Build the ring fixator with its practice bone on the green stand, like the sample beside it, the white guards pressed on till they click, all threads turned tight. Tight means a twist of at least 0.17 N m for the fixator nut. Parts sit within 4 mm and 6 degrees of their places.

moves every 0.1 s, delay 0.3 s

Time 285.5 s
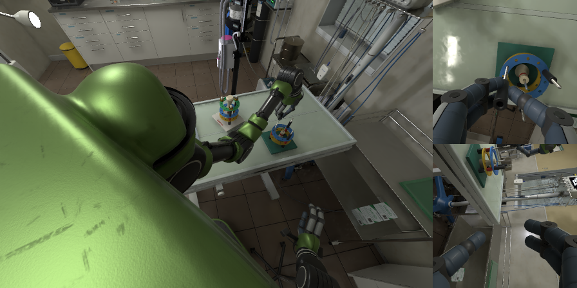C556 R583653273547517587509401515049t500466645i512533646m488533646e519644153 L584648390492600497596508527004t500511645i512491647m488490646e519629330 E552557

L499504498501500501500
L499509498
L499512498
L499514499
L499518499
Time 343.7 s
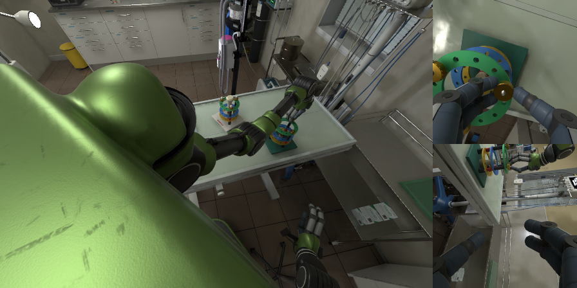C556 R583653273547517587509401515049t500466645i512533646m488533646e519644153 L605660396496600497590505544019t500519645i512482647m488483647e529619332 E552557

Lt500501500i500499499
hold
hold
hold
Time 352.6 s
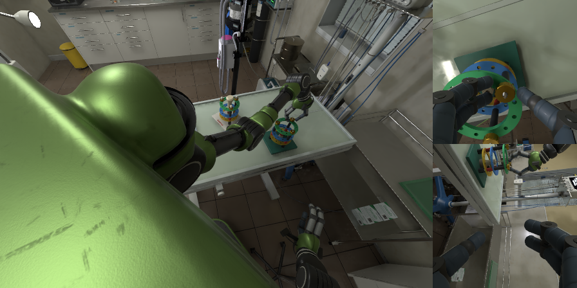C556 R583653273547517587508401515049t500466645i512533646m488533646e519644153 L605660395499600500600501499027t500522645i512479647m488479647e528616336 E552557

Lt500501500i500506500m500505500
L499499499500497500500i500500499m500505500
Lt500498500i500502499m500501500
L499499499t500494498i500504498m500501499
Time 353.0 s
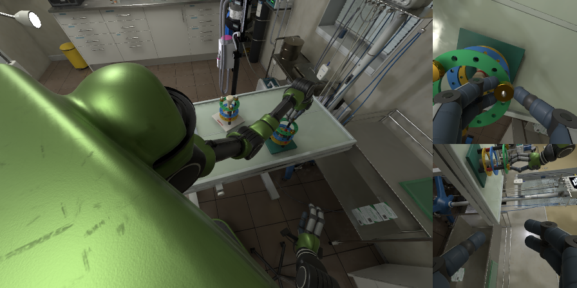C556 R583653274547517587509401515049t500466645i512533646m488533646e519644153 L605660396500600501588500548018t500519646i512485647m488485647e527623330 E552557

Lt500491497i500506498m500503498
hold
L499499499500507500500t500494498i500506498
L499499499500527500500m500504498
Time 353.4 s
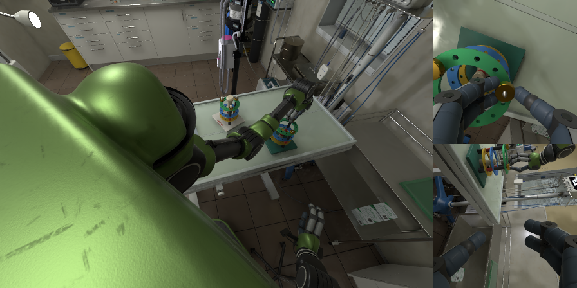C556 R583653273547517587509401515049t500466645i512533646m488533646e519644153 L605660395500600500587500548016t500518645i512485647m488485647e527623330 E552557

L499499499500549500500
L499499500500563500500m500504499
L499499500499566500500
L499498500499564499500t500493498i500507498m500505499
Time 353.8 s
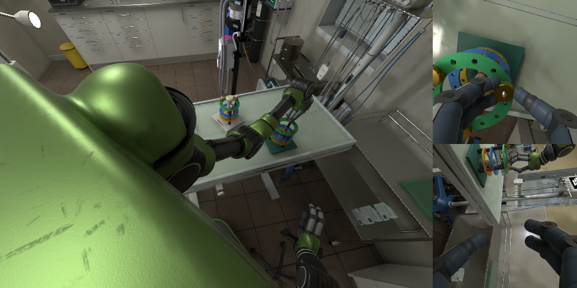C556 R583653273547517587508401515049t500466645i512533646m488533646e519644153 L605660395499600500595501532015t500518645i512486647m488486646e527622331 E552557

L500498499499560499500t500494498i500506498m500504498
L499498499499545499500t500498499i500502499m500502499
L499498498500527499500t500501500i500499500m500499500
L499498498500512500500t500502500i500498500m500498500
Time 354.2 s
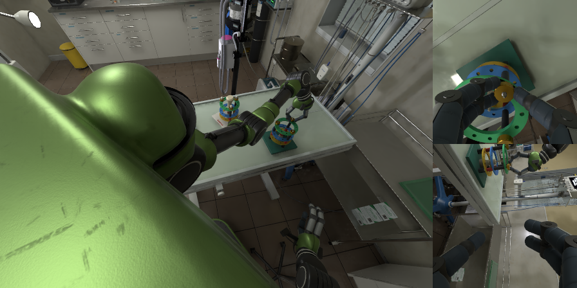C556 R583653273547517587508401515049t500466645i512533646m488533646e519644153 L605660395499600501586501448015t500518645i512486647m488486646e531607341 E552557

L499498499500502500500t500503500i500496500m500496500
L499498500500483500500t500504500i500495500m500495500
L499500499500463500500t500506500i500492500m500492500
L499500498500446500500t500504500
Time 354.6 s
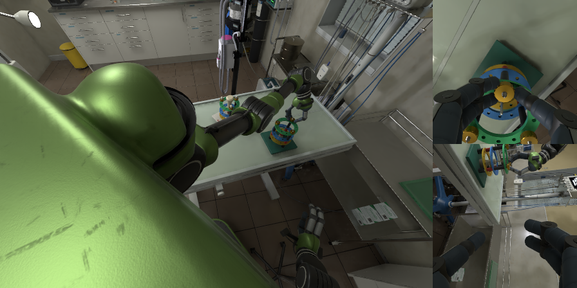C556 R583653273547517587508401515049t500466645i512533646m488533646e519644153 L605660395500600500571501429019t500520645i512484647m488484646e533599345 E552557

L499499498501437500500t500500501i500499500m500499500
L499499498501433499500t500496500i500505500m500504500
L499499498501432499500m500504500
L501499498501445499500t500495500i500505500m500504500
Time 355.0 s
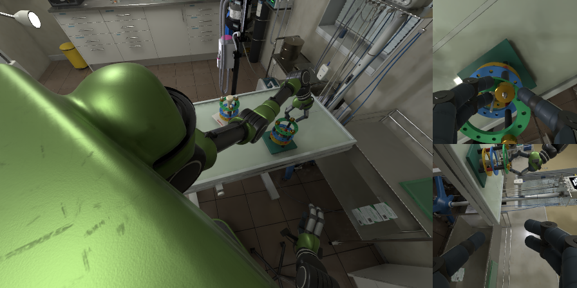C556 R583653273547517587509401515049t500466645i512533646m488533646e519644153 L605660395499600500594501467031t500525645i512477647m488477646e530610340 E552557

L501499499501464499500t500495500i500505500m500504500
L500499499501483499500t500501500i500505500m500504500
L499499500500494500500t500502500i500502500m500504500
L499499499500513500500t500502500i500500499m500504501
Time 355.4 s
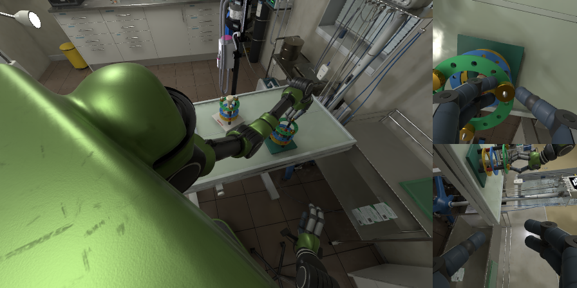C556 R583653274547517587508401515049t500466645i512533646m488533646e519644153 L605660395500600500592500540022t500520646i512483647m488481646e527622332 E552557

L499499499500537501500m500501501
L499500499500556500500t500496499i500504499m500501499
L499499500499565500500t500492498i500507499m500503498
L500499500499566500500t500490497i500509498m500505497
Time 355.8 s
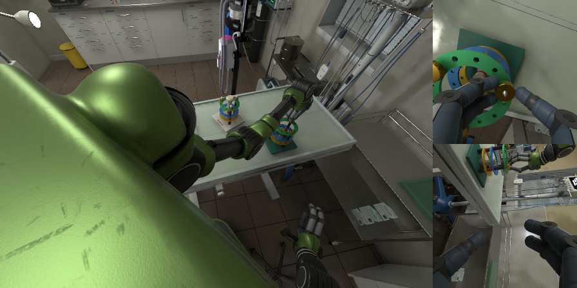C556 R583653274547517587508401515049t500466645i512533646m488533646e519644153 L605660395499600501594500534020t500522646i512484646m488485647e527622331 E552557

L500498500499563499500
L500498499499555499500t500496498i500504498m500503499
L499497498499537499500t500501500i500500499m500501500
L499497498500521499500t500502500i500498500m500499500
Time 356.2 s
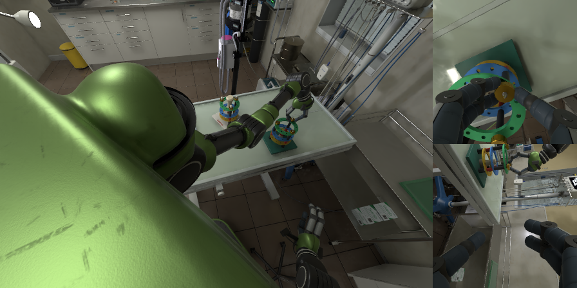C556 R583653273547517587508401515049t500466645i512533646m488533646e519644153 L605661395499600501591502458015t500518645i512487647m488486646e530610340 E552557

Lt500503500i500497500m500497500
L499498499500495500500t500504500i500496500m500496500
L499499499500474500500t500506500i500492500m500492500
L499500499500455500500t500503500m500492500
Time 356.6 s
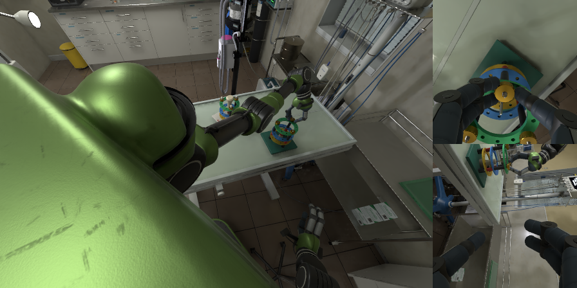C556 R583653273547517587508401515049t500466645i512533646m488533646e519644153 L605660395500600500571500430018t500520645i512485646m488485646e533600344 E552557

L499500499501442500500m500494500
L499499498501436500500t500496500i500505500m500504500
L499499498501433499500i500505500m500504500
L500499498501436499500
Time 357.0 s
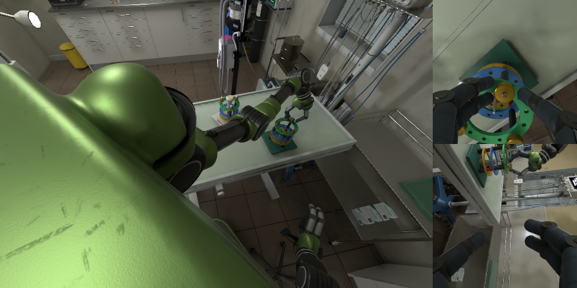C556 R583653273547517587509401515049t500466645i512533646m488533646e519644153 L605660395499600500594501466031t500525645i512477647m488477646e529612339 E552557

L501499499501452499500t500496500i500505500m500504500
L501498499500472499500t500496500i500505500m500504500
L500499499500488499500i500505500
L499499499500500500500t500501500i500500499m500504500
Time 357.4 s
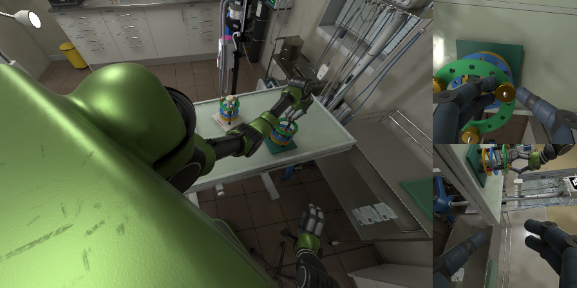C556 R583653273547517587508401515049t500466645i512533646m488533646e519644153 L605660396499600500594501533023t500521645i512482647m488481646e527621332 E552557

L498500499500522501500i500500499m500504500
L498500499500545501500t500498500i500503499m500501500
L499499500500561500500t500494498i500505499
L500499500499566499500t500490497i500508498m500503498
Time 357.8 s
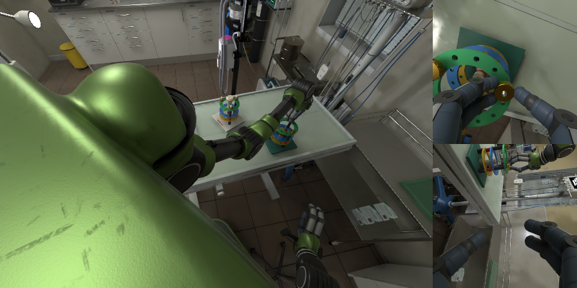C556 R583653273547517587508401515049t500466645i512533646m488533646e519644153 L605660395499600500591500542019t500521645i512484646m488485646e527622331 E552557

L500498500499565499500m500505498
L500498499499562499500t500493498
L499497499500548499500t500497499i500502499m500502499
L499497498500531499500t500501500i500499500m500499500
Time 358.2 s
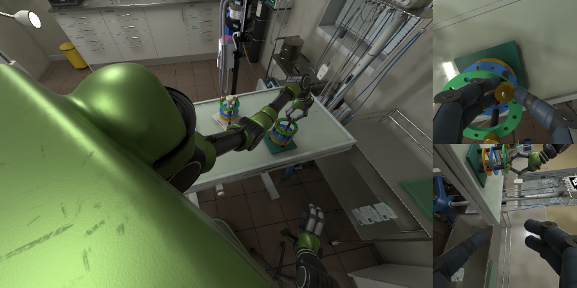C556 R583653273547517587508401515049t500466645i512533646m488533646e519644153 L605661395499600501597501478016t500518645i512486646m488485646e528616336 E552557

Lt500502500i500498500m500498500
Lt500504500i500497500m500496500
L499499499500487500500t500504500i500496500m500496500
L499499500500467500500t500506500i500493500m500493500
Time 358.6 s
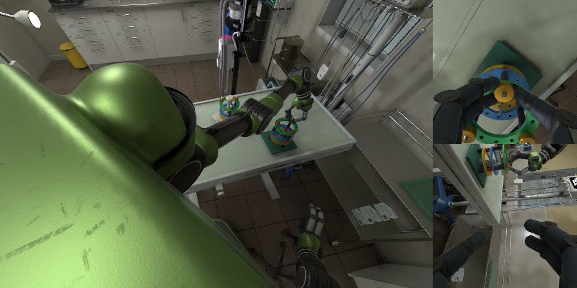C556 R583653273547517587509401515049t500466645i512533646m488533646e519644153 L605660395500600501572501431017t500519645i512485646m488484646e533601344 E552557

L499500499500449500500t500503500
L499499498500439500500i500495500
L499499498500434499500t500496500i500505500m500504500
L499499498501432499500i500505500m500504500
